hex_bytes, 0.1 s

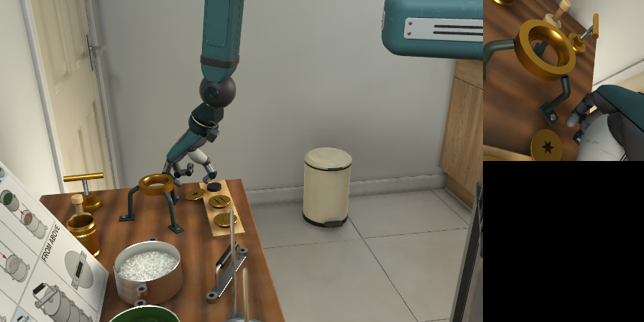R -123 488 952, 21 98 4, -96 20 19, 34, tips 15 13 111, 15 81 112, 6 44 74. Base. Camera 1371, -1 41 91, 100 3 0

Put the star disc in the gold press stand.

7FB801803800800800A44800800800800800800800800800800800800
